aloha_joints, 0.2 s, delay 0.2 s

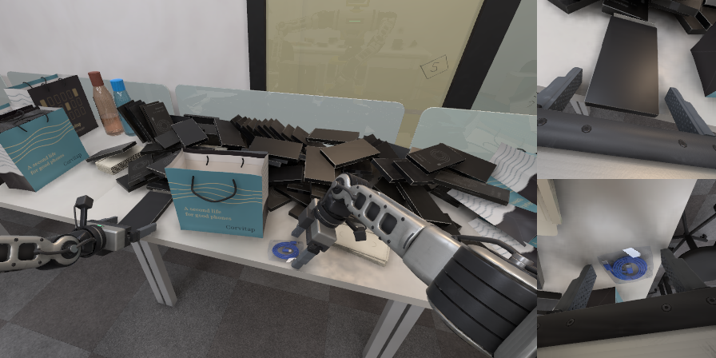R joints 66 -10 -67 20 -95 70 -80, 551 67 18, -9 46 -88, -98 -19 -1, 86. L joints 57 74 -104 79 -66 -18 -19, 511 513 19, 87 4 -49, 5 -100 0, 110. Torso joints 384. Camera 125 23 524, 79 22 -58, 26 -96 0
[0.998, 1.298, -1.814, 1.373, -1.152, -0.314, -0.334, 1.00, 1.159, -0.182, -1.176, 0.346, -1.653, 1.216, -1.399, 0.78, 0.384]

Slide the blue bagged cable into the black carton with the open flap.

[0.983, 1.284, -1.810, 1.353, -1.181, -0.322, -0.302, 1.00, 1.164, -0.212, -1.171, 0.280, -1.647, 1.207, -1.438, 0.78, 0.384]
